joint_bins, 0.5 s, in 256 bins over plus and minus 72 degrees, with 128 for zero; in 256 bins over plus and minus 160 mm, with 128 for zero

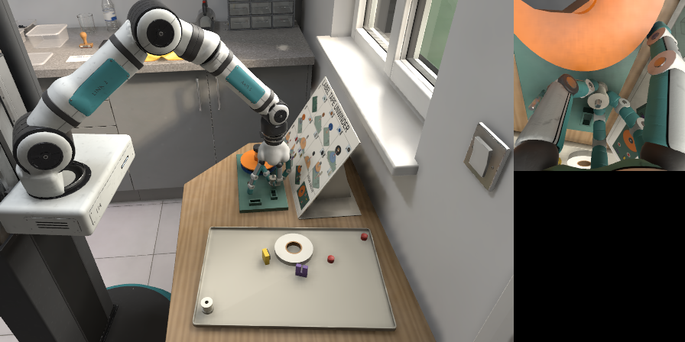R joints -30 48 91 0 41 62, 566 294 35, 0 0 -100, 85 -53 0, 15, tips 0 -16 146, 90 -30 145, 9 12 146, -9 13 146, -89 -29 145. Torso joints 651. Base. Camera 590 -693 820, -6 79 -60, 100 6 -2

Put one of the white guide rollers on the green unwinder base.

128 128 128 128 128 128 31 128 112 137 128 128 128 136 141 135 119 141 137 128 128 128 128 128 128 128
